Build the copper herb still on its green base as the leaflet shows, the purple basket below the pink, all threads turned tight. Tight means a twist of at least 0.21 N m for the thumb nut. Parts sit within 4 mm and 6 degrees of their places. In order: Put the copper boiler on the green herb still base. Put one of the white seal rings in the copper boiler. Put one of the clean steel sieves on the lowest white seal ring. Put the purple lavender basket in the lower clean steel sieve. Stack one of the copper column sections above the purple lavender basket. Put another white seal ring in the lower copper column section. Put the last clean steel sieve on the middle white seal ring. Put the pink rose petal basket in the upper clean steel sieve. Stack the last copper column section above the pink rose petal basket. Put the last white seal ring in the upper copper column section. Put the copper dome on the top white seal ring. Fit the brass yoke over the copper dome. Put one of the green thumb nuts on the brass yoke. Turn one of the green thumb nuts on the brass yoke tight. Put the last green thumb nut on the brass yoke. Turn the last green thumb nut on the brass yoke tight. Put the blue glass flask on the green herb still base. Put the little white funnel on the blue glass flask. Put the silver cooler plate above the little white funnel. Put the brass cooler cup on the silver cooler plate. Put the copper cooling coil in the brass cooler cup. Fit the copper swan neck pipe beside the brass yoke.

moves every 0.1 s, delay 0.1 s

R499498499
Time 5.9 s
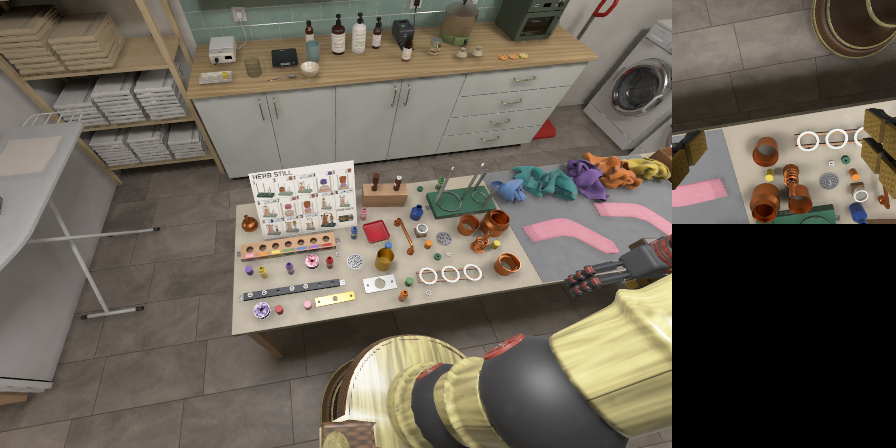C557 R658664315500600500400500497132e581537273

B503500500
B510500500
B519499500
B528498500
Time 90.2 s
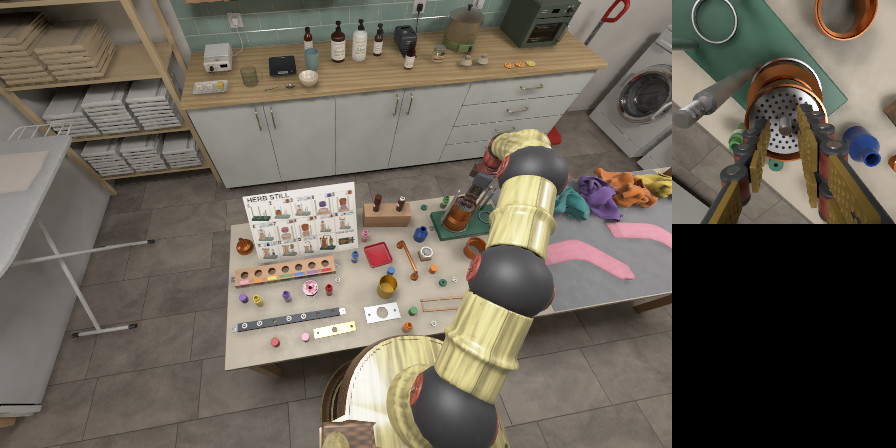C557 R631721426500600501448500415026e590596343

R482473476
R474488466499501500540
R467501460499501500540
R463507458499501500540
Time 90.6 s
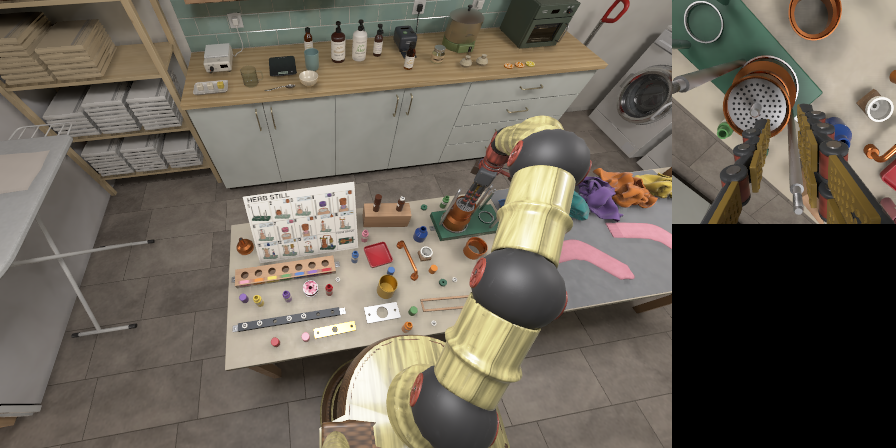C557 R623713416500600501447501415026e584581336

R458510460499501501540
R455511463499502501540
R452511468500503500540
R449511471500503500535
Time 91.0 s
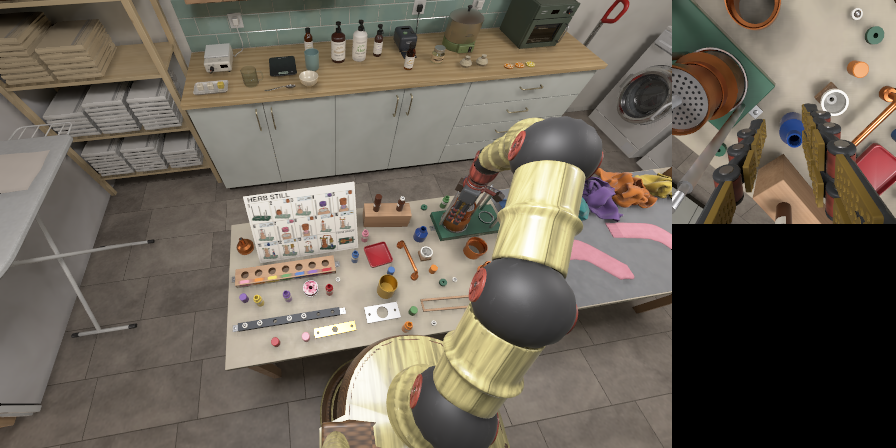C557 R606718400500600501445501417042e576573331

R447510474
R447511475499502501500
R447511477499503501500
R447511479500503501500
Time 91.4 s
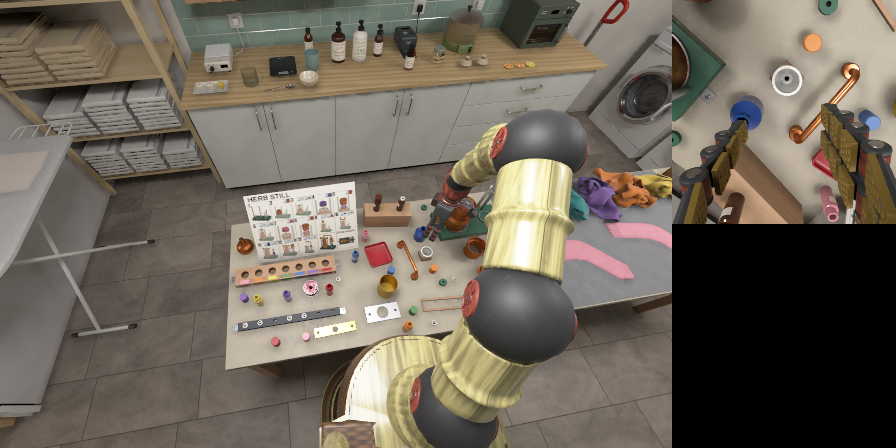C557 R585723390501600501442501419073e566569329

R446510480500503500500
R446511480
R446511481500502501500
R446512480500503501500
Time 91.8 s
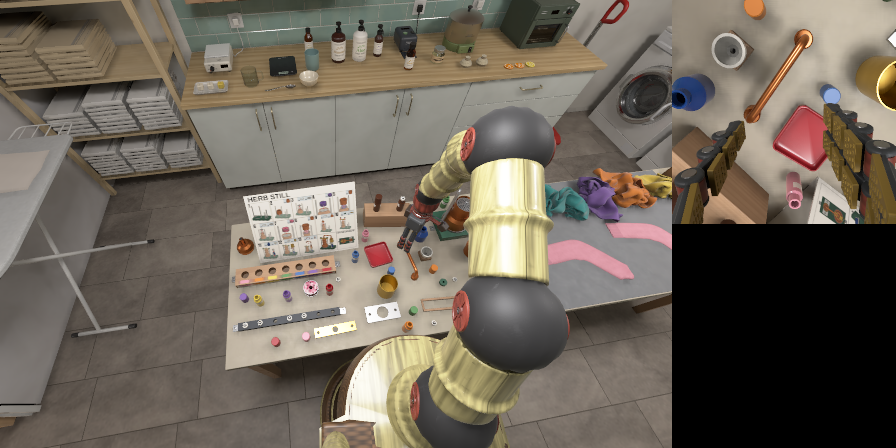C557 R563728383501600500439501421073e554569329

R446511481500503501500
R446511480500502501500
R447511480500502501500
R447511480500503501500
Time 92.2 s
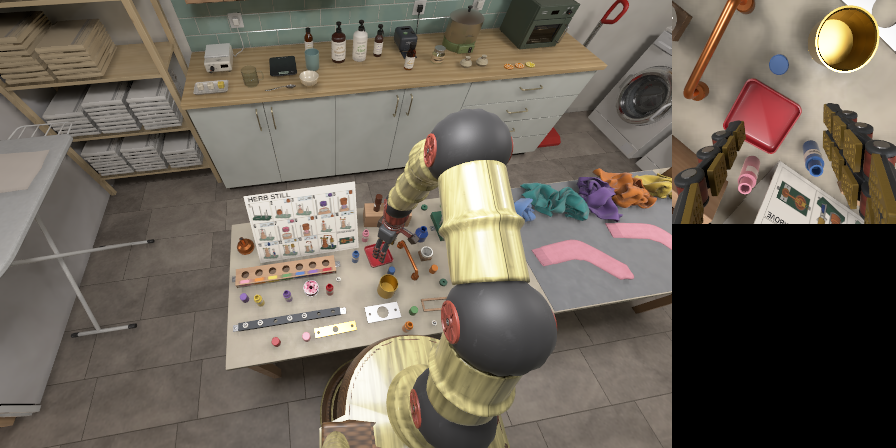C557 R540733375501600501436501423073e540570329

R447511481
R447511481499502501500
R447511481500503501500
R447511481500503502500
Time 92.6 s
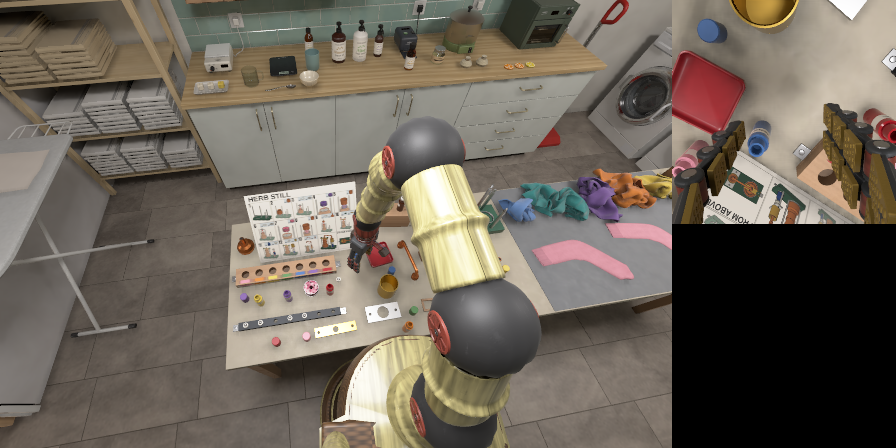C557 R518739368502600500433501426073e525573328

R447511481500502502500
R448512482500502501500
R447512481500502501500
R448512482500503501500
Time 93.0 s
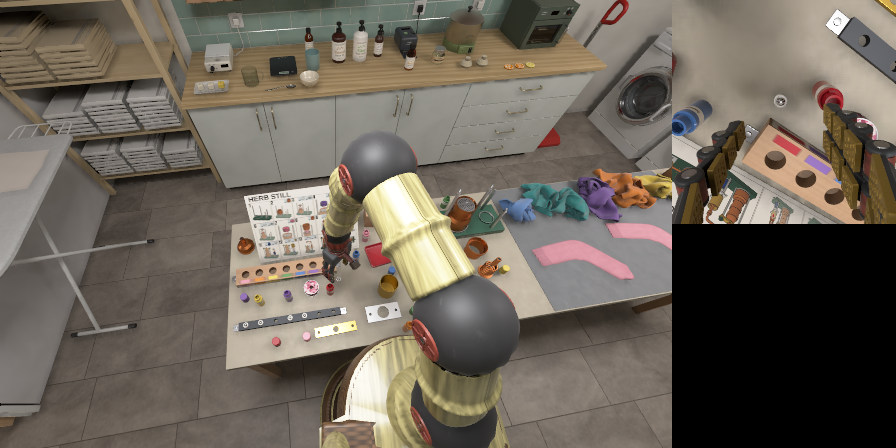C557 R496744360501600501430501428073e509578325

R453515484
R461519486500502502500
R476520491
R489518496
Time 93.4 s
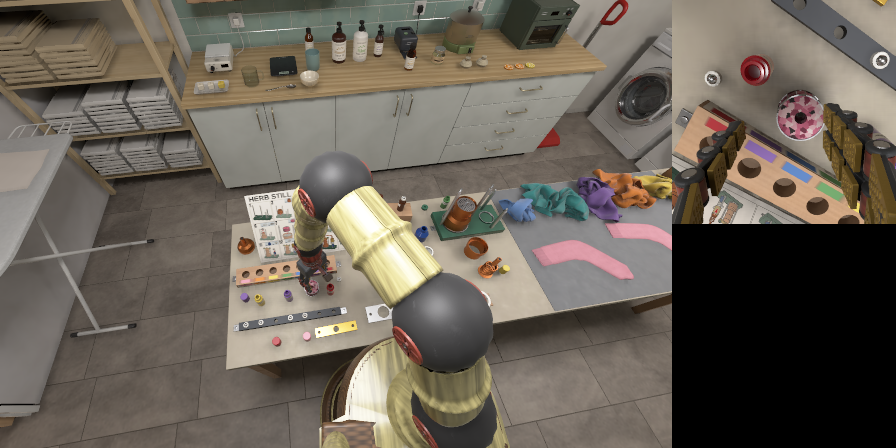C557 R478751354501600501428501431073e498585323

R498511499
R500503500500500501500
hold
hold
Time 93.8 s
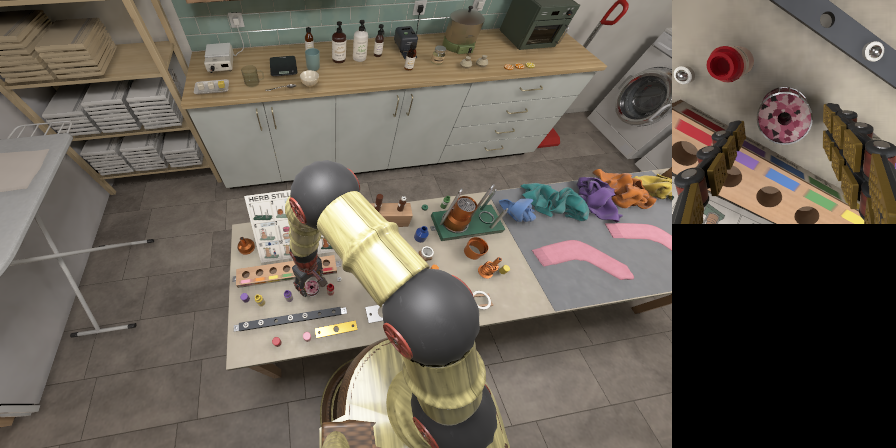C557 R476756353500600500428500431073e497588324

hold
hold
R502499500
hold
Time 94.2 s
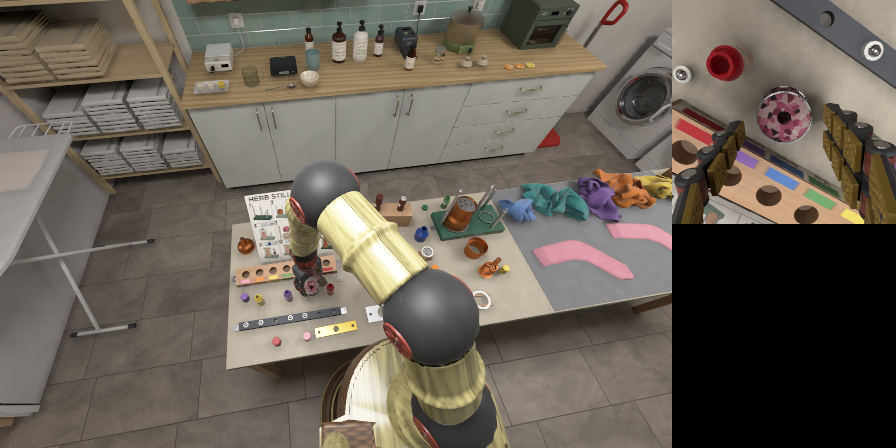C557 R476756354500600500428500431073e497588324

hold
hold
R501505498500506500500
R501512497500511500500
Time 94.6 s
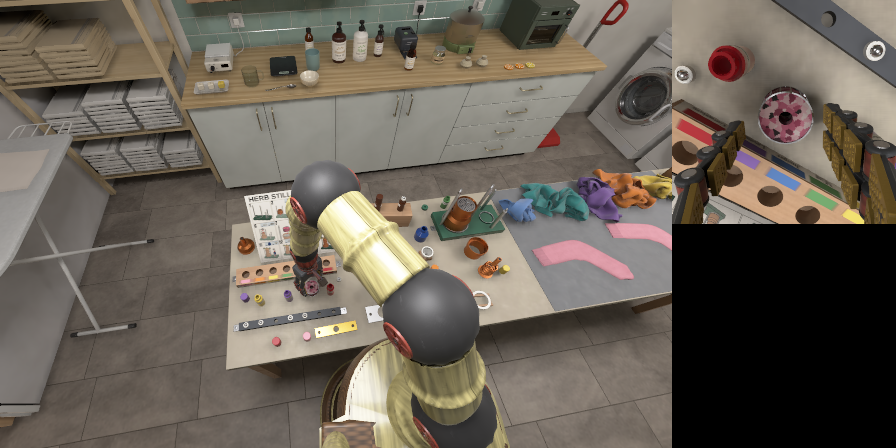C557 R476757354500600500426500433073e497589325

R501516497
R500514499500503500500
R501512499
R501508499
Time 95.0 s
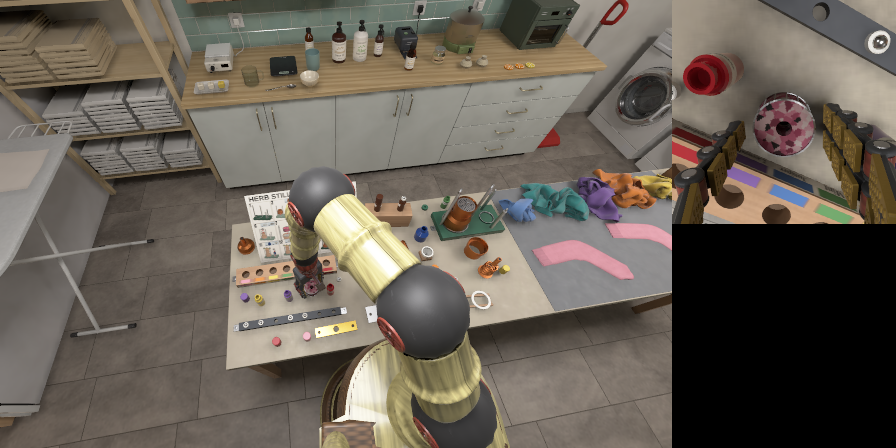C557 R476763353500600500421500439073e495595327

hold
R501499499
hold
R501499499500500500470
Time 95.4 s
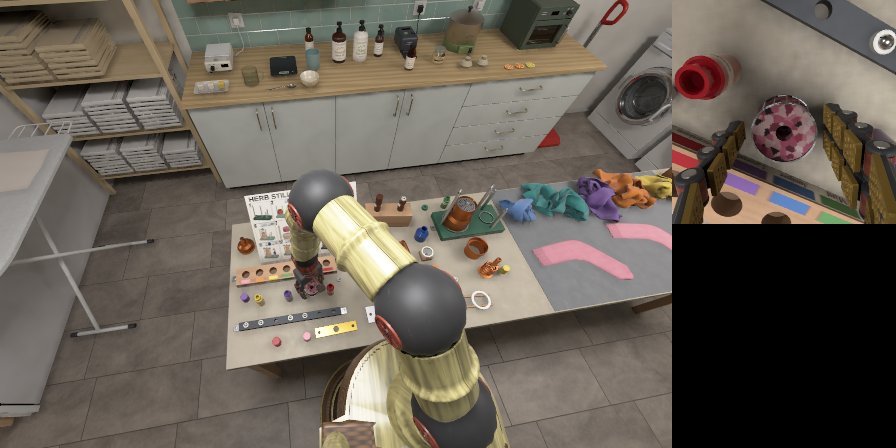C557 R476765353500600500421500439073e495596327

hold
hold
hold
hold
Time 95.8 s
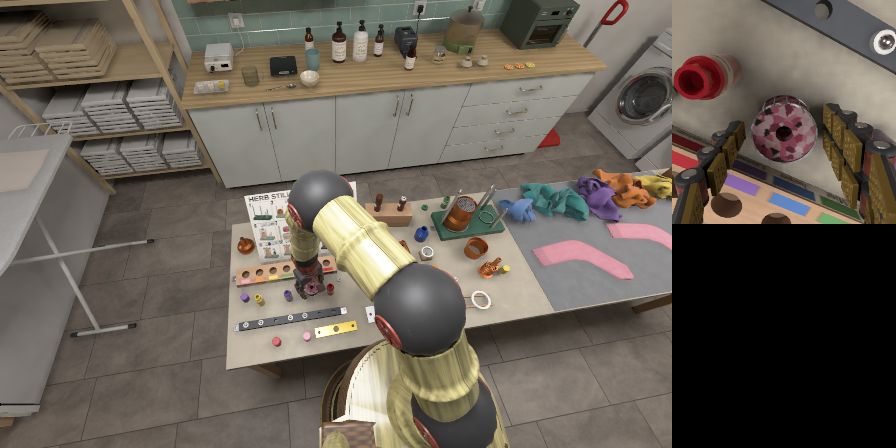C557 R476765353500600500421500439070e495596327

hold
hold
hold
hold
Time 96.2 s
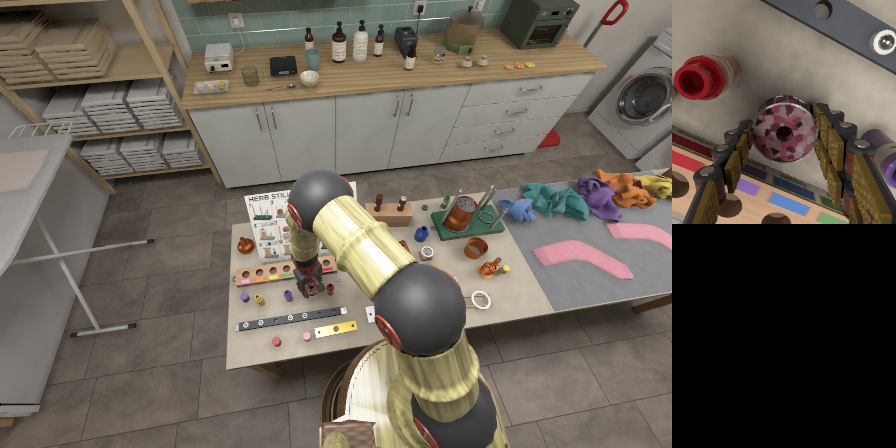C557 R476765353500600500421500439054e495596327

hold
hold
hold
hold
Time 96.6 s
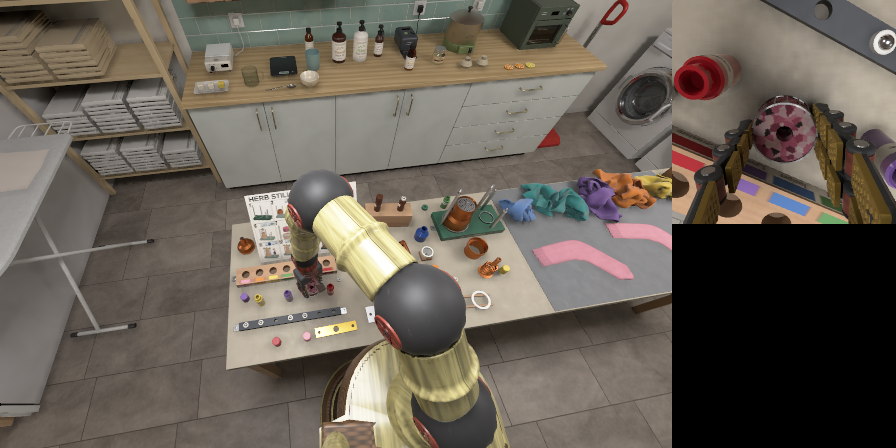C557 R476765353500600500421500439053e495596327

hold
R501488499
R501476499
R502461500
R506454500
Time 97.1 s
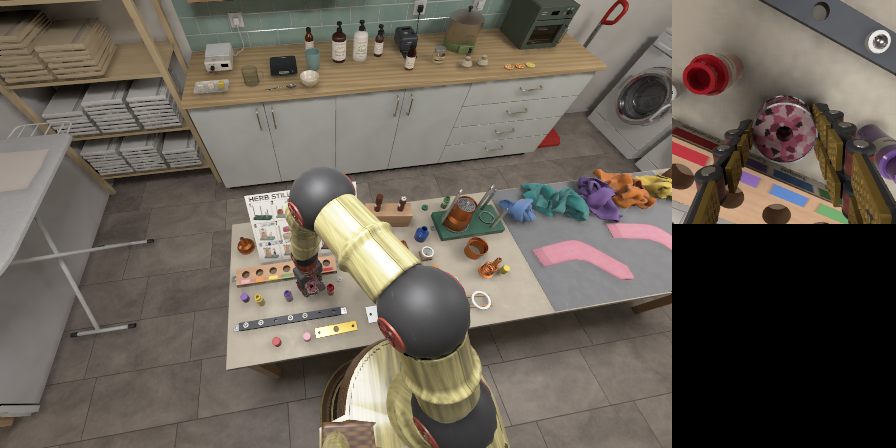C557 R476759353500600500421500439053e497588324

R517458505500499500500
R530469510500498500500
R543480515499497500500
R550486519499497499500
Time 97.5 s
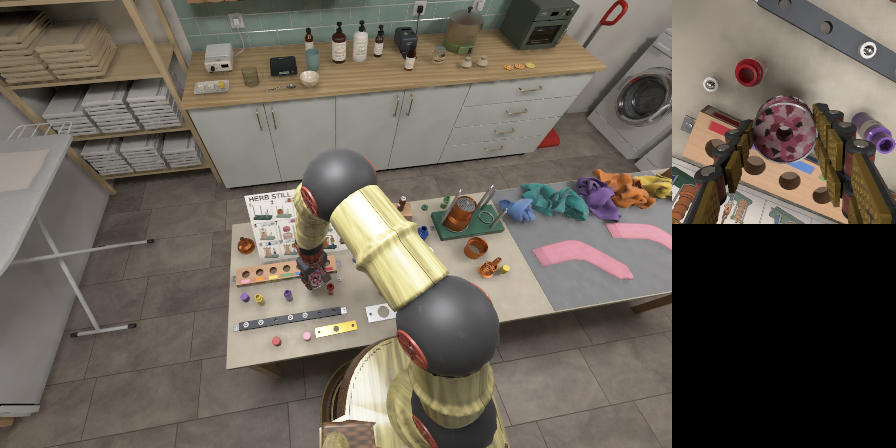C557 R485744356499600501422500437053e507577324

R555489519500497499500
R555489519501497499500
R555488518501497499500
R555489518500497499500
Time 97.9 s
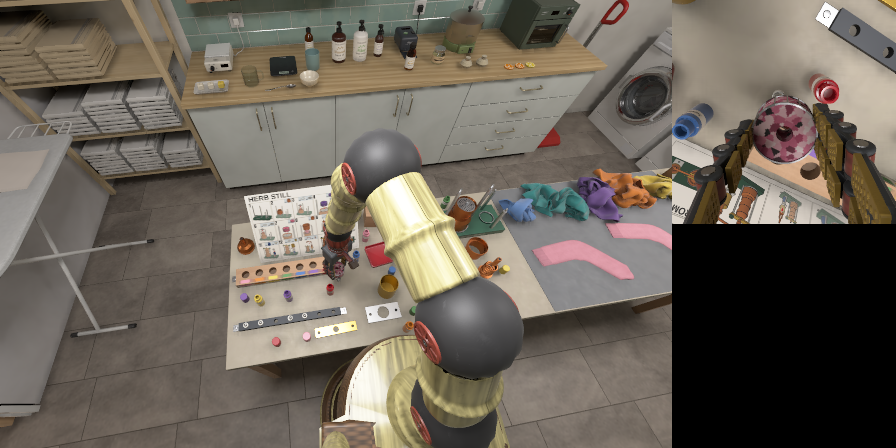C557 R506740364499600500425499433053e522573327

R555489519500497499500
R555489520500496499500
R555489520500496499500
R555489519500497499500
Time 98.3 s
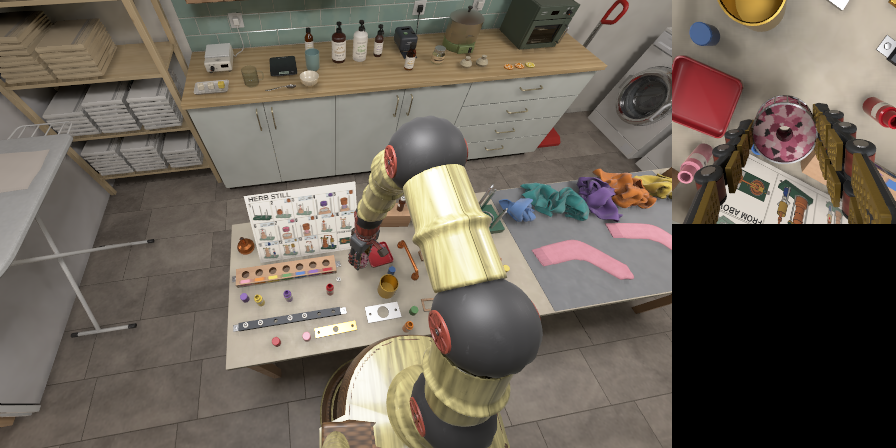C557 R528736372499600500429499430053e537571329

R555489519501497499500
R555489519501497499500
R556489519500497499500
R556489519500497499500
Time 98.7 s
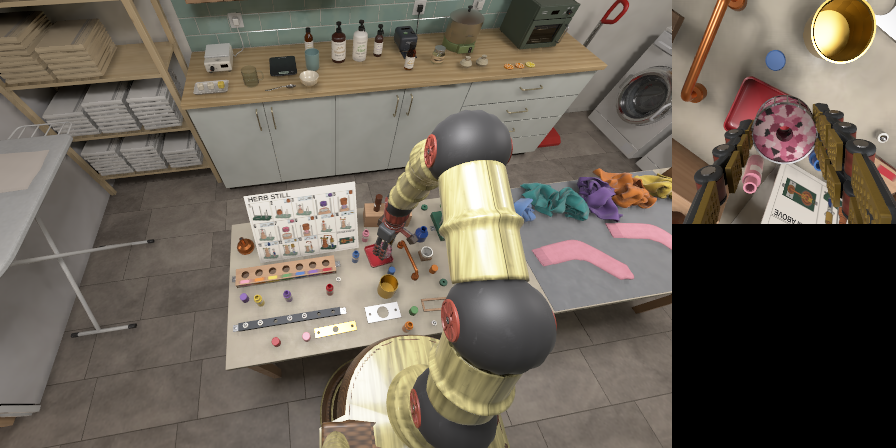C557 R551732380499600500432499427053e551570330

R555489520500496499500
R555489519500496499500
R555488520501497499500
R555489519501497499500
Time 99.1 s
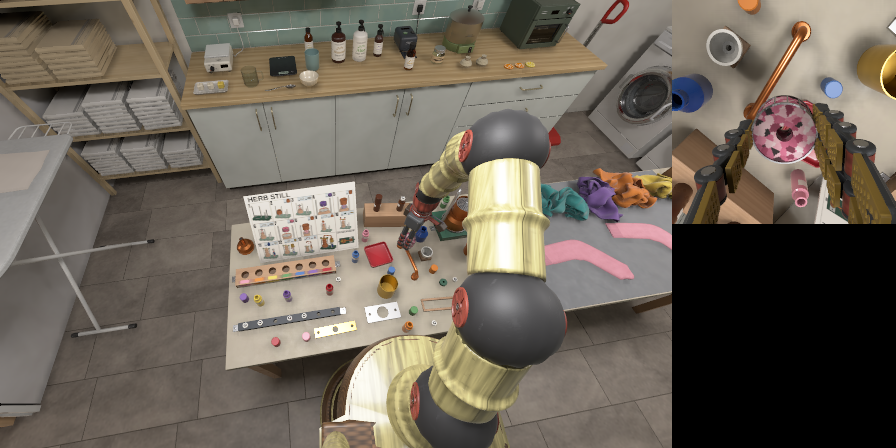C557 R573728388499600500436499423053e564571331

R555489519500497499500
R554489519500497499500
R554489520500496499500
R553490520500496499500
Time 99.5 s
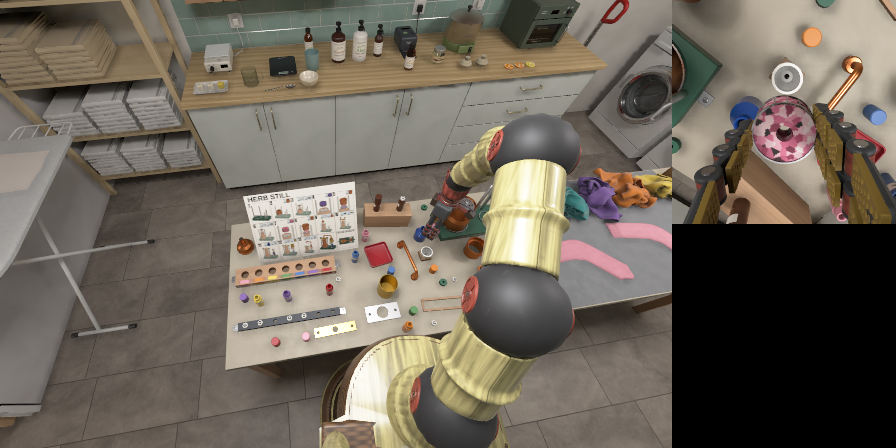C557 R596724396499600500440499420053e575575332

R553489522501497499500
R551489524501497499500
R549488527501497499500
R545489531500497499500
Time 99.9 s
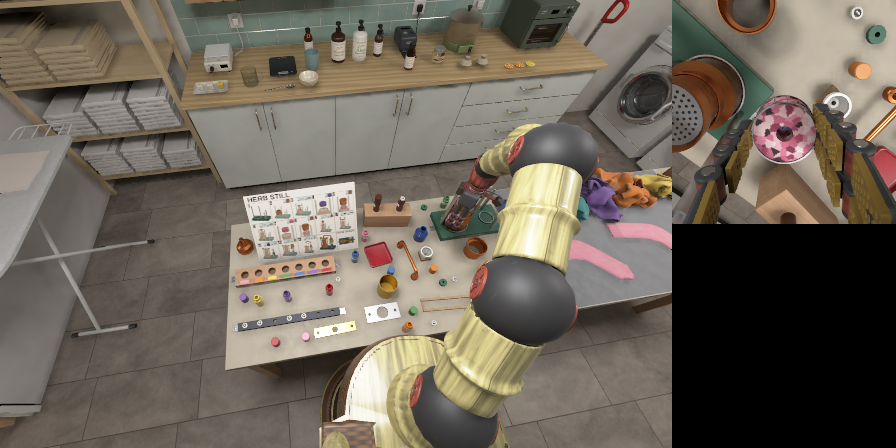C557 R617720406499600500444499417053e585582335

R536490537500497499500
R526492540501497499500
R512494535
R501495525
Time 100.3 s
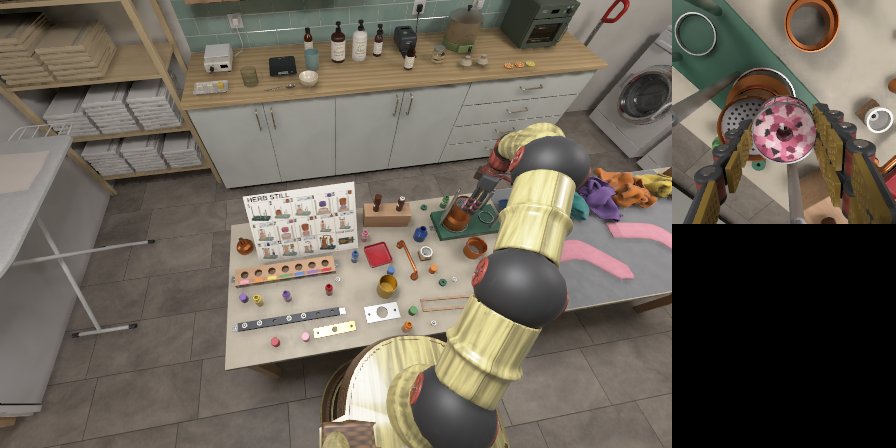C557 R632717421499600499447499415053e590594341

R496496512501500499500
hold
hold
hold
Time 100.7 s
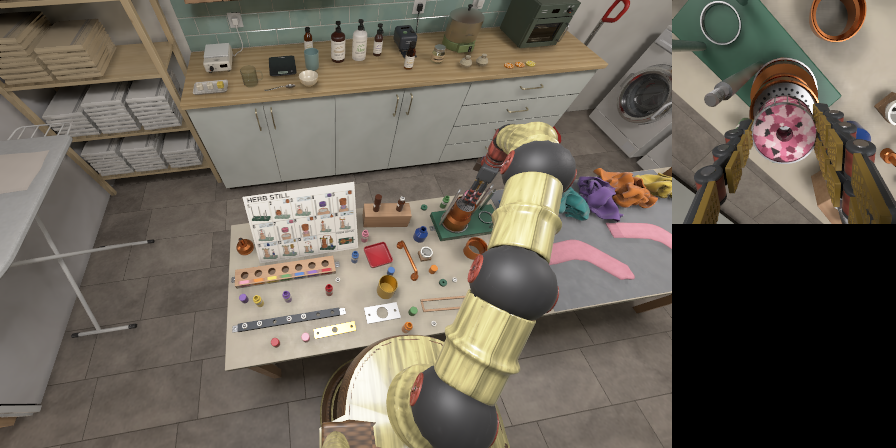C557 R632716426500600500448500415053e590596343

hold
hold
R497499499
hold
